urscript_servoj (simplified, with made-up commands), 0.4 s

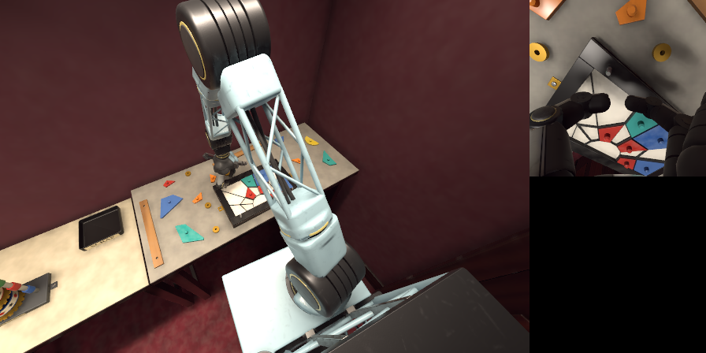R joints -16 35 -8 118 9 27 47, 625 96 921, 1 -1 -100, 70 -71 1, 19, tips 0 -22 158, 30 125 157, 0 20 160, -30 121 160. Torso joints 560. Base. Head -24 52. Camera 9 173 1705, 57 -25 -79, -40 -92 0
servoj([-0.2874, 0.6072, -0.1404, 2.0584, 0.1580, 0.4759, 0.8253])
rq_move(224)
set_thumb([0.000, -0.022, 0.158])
set_index([0.030, 0.125, 0.157])
set_middle([0.000, 0.020, 0.160])
set_ring([-0.030, 0.121, 0.160])
set_torso([0.560])
set_base([0.000, 0.000, 0.0000])
set_head([-0.4121, 0.9048])

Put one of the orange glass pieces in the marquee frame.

servoj([-0.4169, 0.7406, -0.2328, 1.8207, 0.2593, 0.5994, 1.1446])
set_thumb([0.000, -0.022, 0.157])
set_ring([-0.030, 0.126, 0.156])
set_base([0.000, 0.000, 0.0003])
